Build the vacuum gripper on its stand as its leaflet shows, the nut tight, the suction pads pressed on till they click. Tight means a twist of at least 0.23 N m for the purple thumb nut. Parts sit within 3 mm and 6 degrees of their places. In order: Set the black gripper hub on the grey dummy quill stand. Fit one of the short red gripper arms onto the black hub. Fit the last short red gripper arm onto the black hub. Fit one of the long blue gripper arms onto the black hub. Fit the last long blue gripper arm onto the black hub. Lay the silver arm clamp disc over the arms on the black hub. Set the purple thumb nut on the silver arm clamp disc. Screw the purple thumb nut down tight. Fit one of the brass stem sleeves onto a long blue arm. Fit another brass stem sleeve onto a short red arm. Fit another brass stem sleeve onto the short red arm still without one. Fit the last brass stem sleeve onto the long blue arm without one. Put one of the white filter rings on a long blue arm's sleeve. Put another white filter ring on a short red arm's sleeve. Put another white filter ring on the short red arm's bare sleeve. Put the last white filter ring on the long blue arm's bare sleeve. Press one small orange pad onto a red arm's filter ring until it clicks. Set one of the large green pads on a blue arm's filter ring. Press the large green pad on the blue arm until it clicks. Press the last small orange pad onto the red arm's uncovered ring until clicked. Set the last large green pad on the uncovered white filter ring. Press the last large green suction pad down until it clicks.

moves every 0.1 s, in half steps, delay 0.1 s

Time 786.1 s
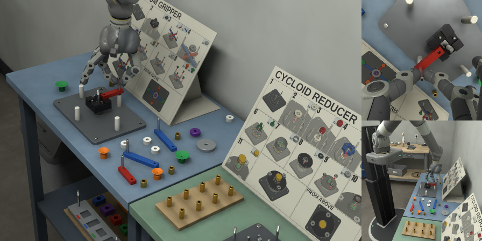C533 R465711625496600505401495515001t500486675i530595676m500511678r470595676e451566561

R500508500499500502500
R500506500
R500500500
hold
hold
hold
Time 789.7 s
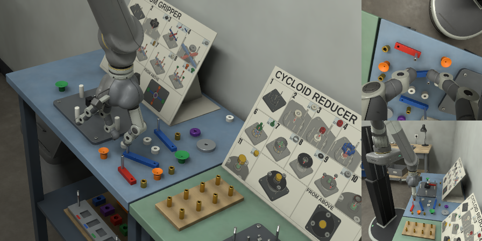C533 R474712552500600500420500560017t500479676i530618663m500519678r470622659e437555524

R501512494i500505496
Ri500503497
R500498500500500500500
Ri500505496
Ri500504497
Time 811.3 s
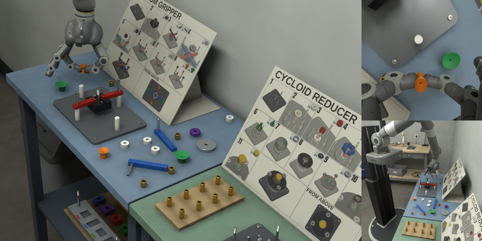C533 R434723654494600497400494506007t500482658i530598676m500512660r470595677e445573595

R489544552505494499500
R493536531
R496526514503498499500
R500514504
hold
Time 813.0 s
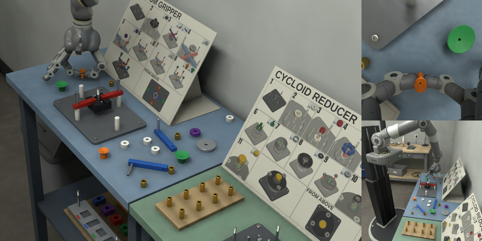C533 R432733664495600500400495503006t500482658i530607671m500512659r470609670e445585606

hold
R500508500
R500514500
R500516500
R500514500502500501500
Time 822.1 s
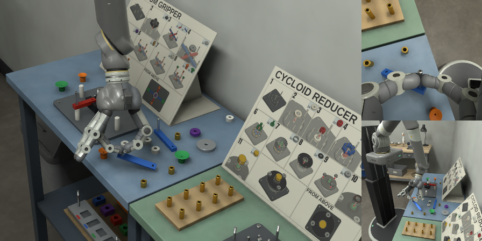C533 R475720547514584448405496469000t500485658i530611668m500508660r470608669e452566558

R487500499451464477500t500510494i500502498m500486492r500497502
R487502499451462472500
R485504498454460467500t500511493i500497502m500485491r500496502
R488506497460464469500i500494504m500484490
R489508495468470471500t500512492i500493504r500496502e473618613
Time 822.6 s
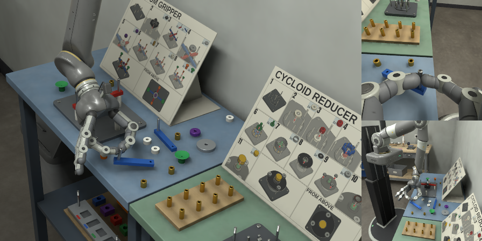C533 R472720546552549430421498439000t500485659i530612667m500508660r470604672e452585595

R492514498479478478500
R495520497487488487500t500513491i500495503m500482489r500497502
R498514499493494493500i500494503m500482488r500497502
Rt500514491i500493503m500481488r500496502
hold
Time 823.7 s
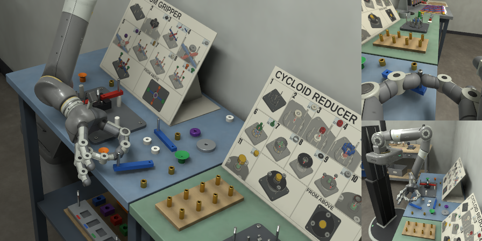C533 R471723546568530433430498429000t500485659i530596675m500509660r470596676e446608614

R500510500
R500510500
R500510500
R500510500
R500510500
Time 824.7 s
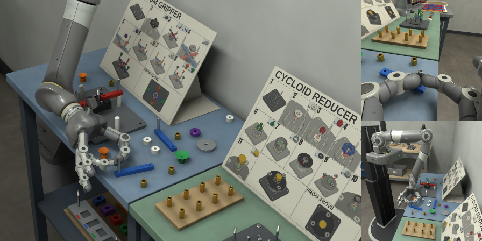C533 R471728546568530433430499429000t500485659i530596675m500509661r470595677e447613615

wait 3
Rt500513491i500499501m500482489
Rt500506496m500492496
Rt500499500i500500499m500500501
Rt500498500i500500499m500502500
Rt500497500m500503500
Rt500495500i500501500m500505499
Rt500490500i500511495m500512500r500513493
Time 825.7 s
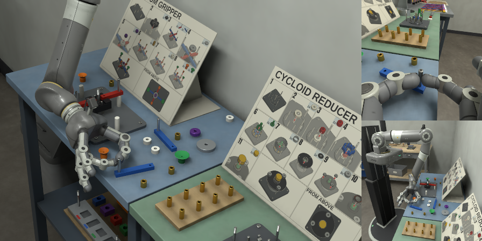C533 R471728546568530433430498429002t500484659i530595675m500510661r470595677e447613615

Rt500492499i500521489m500512499r500517491
Ri500518490m500508500r500516490
Ri500515490r500513491
Ri500511492
Ri500508493r500508493
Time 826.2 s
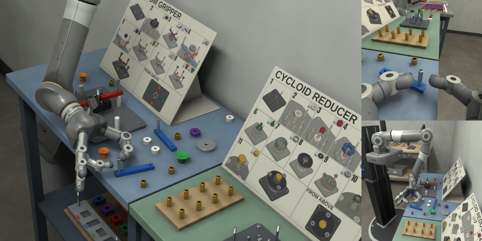C533 R471728546568530433430498429023t500475658i530616664m500522660r470612667e447613615

hold
R500488500t500501500i500503497r500508493
R500474500i500503497r500510491
R500464500r500509492
R500462500
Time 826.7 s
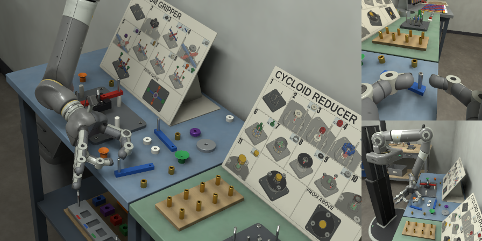C533 R472725546568531433430498429023t500475658i530621660m500522660r470621660e446610615

R500468500i500503497
R500478500
R500488500i500503497
Ri500503497
Ri500503497
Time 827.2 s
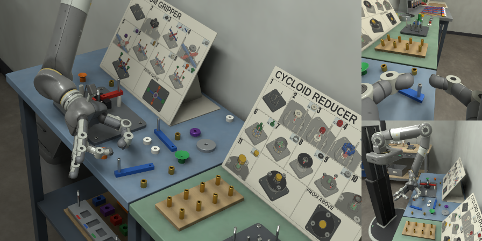C533 R471718546568531433430498429023t500475658i530619662m500522660r470623658e445602614

Ri500507494
hold
Rt500496505i500508493m500505504
Rt500480516i500503497m500522515
Rt500455521m500546520
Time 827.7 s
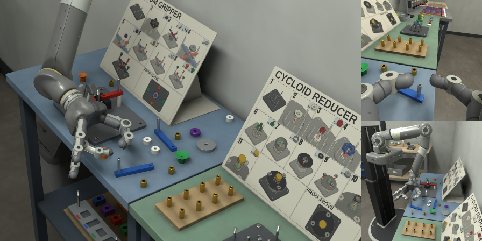C533 R471718546568530433430498429028t500473660i530625657m500525663r470623658e445602614

Rt500441513m500553513
Rt500452503m500544502
Rt500474498m500525497
Rt500487497
Rt500495498
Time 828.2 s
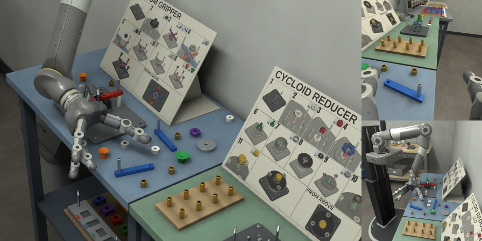C533 R471718546568530433430498429152t500411677i530625657m500588679r470623658e445602614

Rt500499499m500499500r500502498
R500488500503500502500t500509499m500490500
R500470500506500509500t500511500m500488500e505440473
R500468500516500517500t500511499m500489499r500502498
R502478497523500524500t500509499m500490499
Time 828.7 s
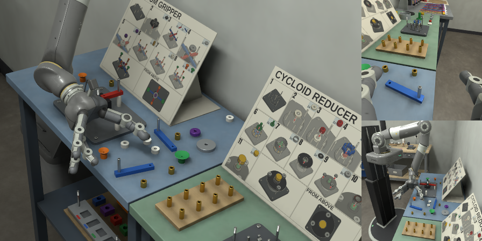C533 R471714546566536434430498429137t500418677i530625657m500579679r470623659e445596612

R504488498525500527500t500507500m500489500
R504494498525500527500t500506500m500488500
R502496497525500527500t500506500m500488500
R502496497527498528500t500507499m500488500
R504498498527498528500t500508499m500488500
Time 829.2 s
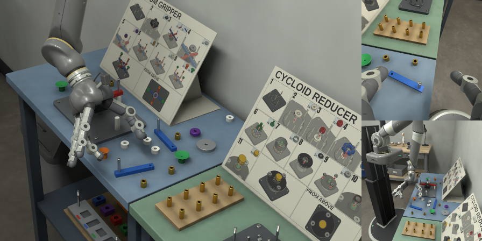C533 R472712546553565446431498428109t500428676i530625657m500561678r470622660e446571591

R504498498527500528500t500509500m500488500
R504498498527500528500t500509500m500488500
R505498496529500529500t500509500m500488500
R503498495529502529500t500510500m500488500
R505498496528502527500t500510500m500488500
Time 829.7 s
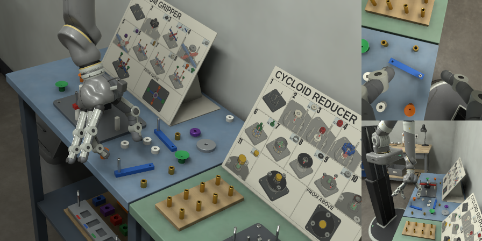C533 R472712545533588466431498427079t500440676i530625657m500543678r470622660e441554568

R504500498524500522500t500510500m500488500
R504500498517500515500t500511500m500488500
R501502498512500512500t500512500m500488500
R503502499510500511500t500512500m500489500
R500506500508500510500t500512500m500495500
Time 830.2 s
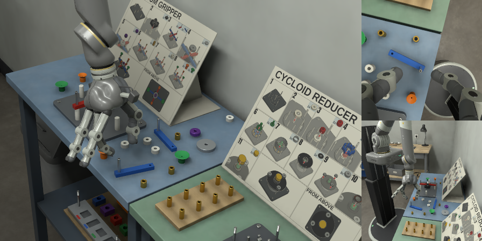C533 R472712545518597482431499427046t500455676i530625657m500525678r470622660e437549564

R503504499509500508500t500512500m500496500e500520573
R504508498509500508500t500512500
R503514499507500507500t500513500
R499512497504500505500t500502499m500497499
Rt500507498i500496504m500488496r500501499
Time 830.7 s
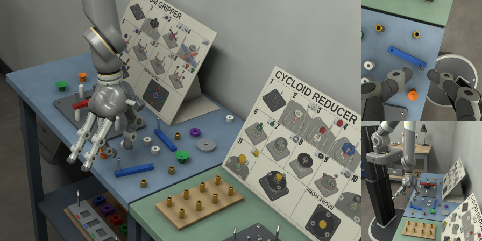C533 R473715545511599490431500427024t500472676i530625657m500520678r470622660e438554577

R500500500t500505500i500500501m500501500r500503497
Rt500508498i500497502m500492497r500501499
R500502500t500501501i500501499m500506502r500504497
R500514500t500501501i500503497r500505496
R499526502i500505496r500503497
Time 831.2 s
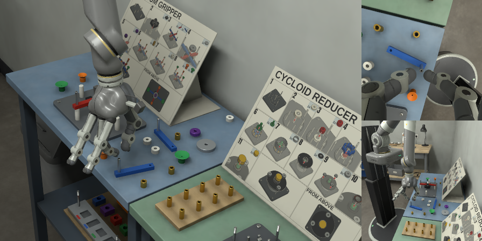C533 R473716545511599490431500427014t500478675i530621661m500515677r470622659e439555577

R499534502i500504496r500501499
R500538500502500501500r500501499e530522467
R498530499i500501499r500503497e522524490
R499518502500500500500
R502508501
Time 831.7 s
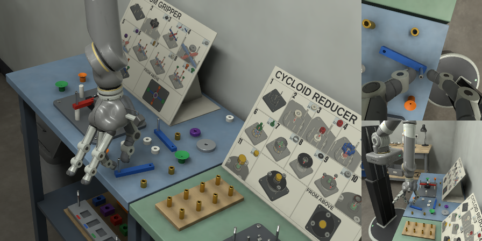C533 R472725545510599491431500428017t500478676i530625657m500519678r470623659e446560570

hold
hold
hold
Rt500504500m500497500r500502498
Rt500505500m500495500
Rt500506500
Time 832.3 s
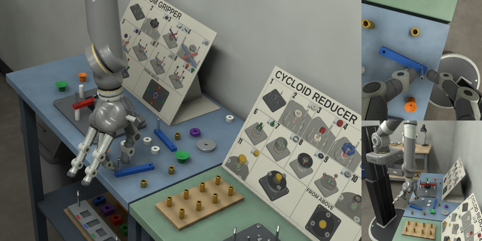C533 R472725545510599490431500428015t500480676i530625657m500518678r470622660e447562571

Rt500506500m500495500r500503497
Rt500505500m500495500
Rt500506500m500495500
Rt500504498i500499501m500495497
Rt500511495i500495504m500483492r500501499
Rt500518491i500493506m500472485r500497502
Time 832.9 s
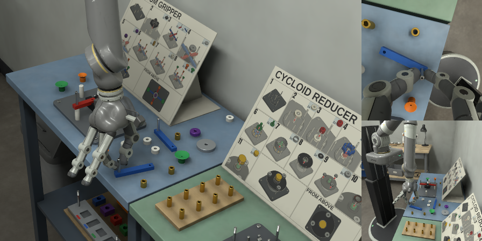C533 R472725545510599490431500428004t500486676i530624657m500513678r470620661e446561571

Rt500520490i500493506m500470484r500494505
R500498500t500520490i500492506m500469484r500493505
R499484502i500492506r500495503e491486492
R500470500i500492506r500496503
R500462500i500492505r500494504
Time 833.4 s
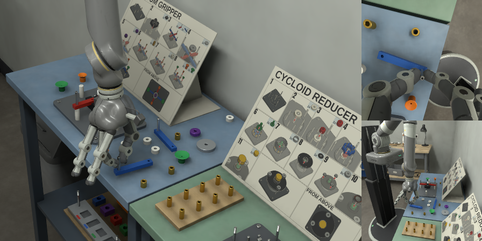C533 R472723546510599490431500428001t500487675i530613667m500512678r470610669e446560570

R496448510500504500500i500492505r500494504e453470558
R491432523499508502500i500494504r500498501e435460564
R486426531499514502500i500494503r500499501e424458564
R480432544500520500500e420462566
R477442556500524500500e419468560
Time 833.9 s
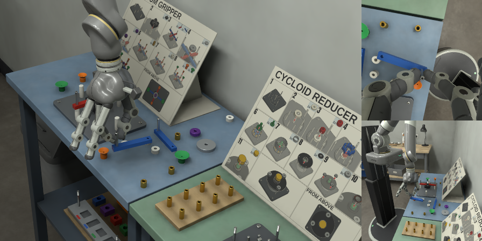C533 R470706551509599490425500433001t500487675i530602674m500512678r470606671e431550583

R476454563497526501500i500496502r500502499e425476553
R476462563497526501500e431486552
R476468565499528502500
R472472572499530502500
R469476577499532502500
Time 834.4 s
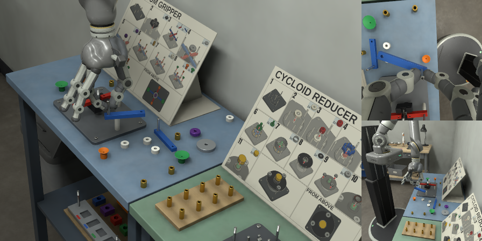C533 R463694568506599487411499454001t500487675i530597676m500512678r470607671e411544598

R467480581500534500500
R469484582500536500500
R468488583499536502500
R468494583499536502500
R468498583500534500500
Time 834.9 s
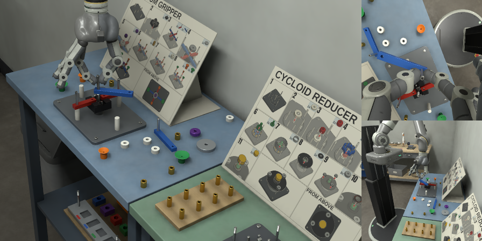C533 R454690591501599485401499486001t500487675i530597676m500512678r470607671e391546612

R466502582502534501500
R466506582501536503500
R466510582501536503500
R468514583502534501500
R469520582502534501500
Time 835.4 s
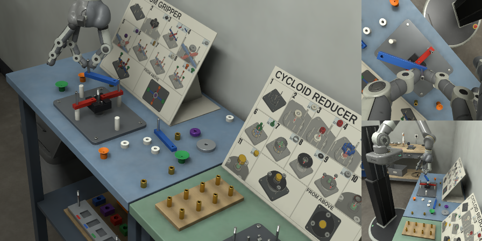C533 R445691614495599485402498520001t500487675i530597676m500512678r470607671e379552621

R469526582502536501500
R469532577502534501500
R475538564501528503500
R481540547502520501500
R491534527502512501500
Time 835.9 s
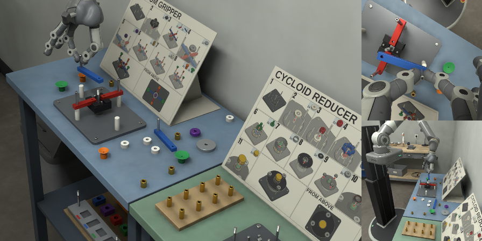C533 R437700634490599487412498548001t500487675i530597676m500512678r470607671e374561629

R496522510
R499510502
hold
hold
R500500500
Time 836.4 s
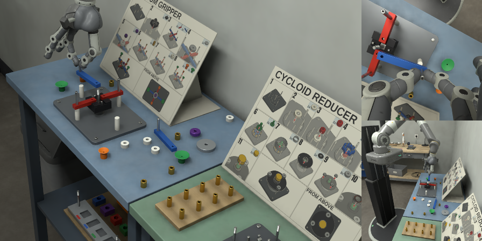C533 R436704637490599488414497551001t500487675i530597676m500512678r470607671e375565632

R503504499502504501500
R503508499501506503500
R501508498501506503500
R501508498502508504500
R502508497502508504500
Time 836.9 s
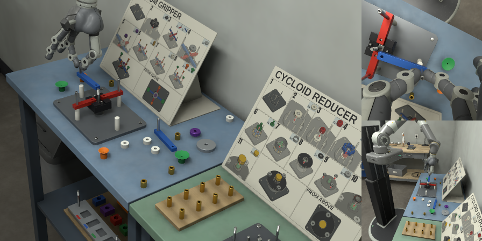C533 R436706637487599489416495554001t500487675i530597676m500512678r470607671e377566632

R502510497502506504500
R501510498
R501508498502504501500
R498508499
R499508497
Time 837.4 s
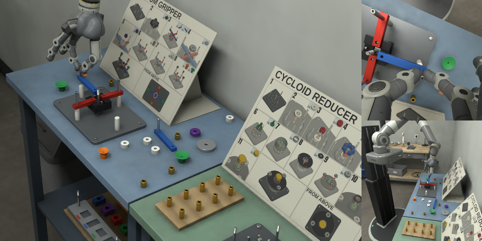C533 R436708636485598492419492559001t500487675i530597676m500512678r470607671e381567633

R500508500
R502508501
R502508501498500499500
R501508498
R498508499497500498500
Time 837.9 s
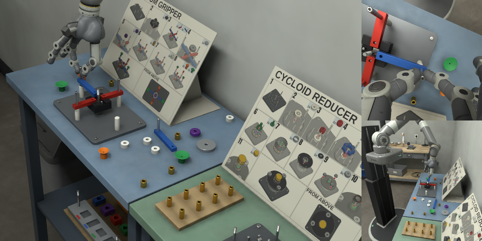C533 R436711636485598491419493559001t500487675i530597676m500512678r470607671e382569634

R498510499497500498500
R500510500497500498500
R500508500
R500504500
hold
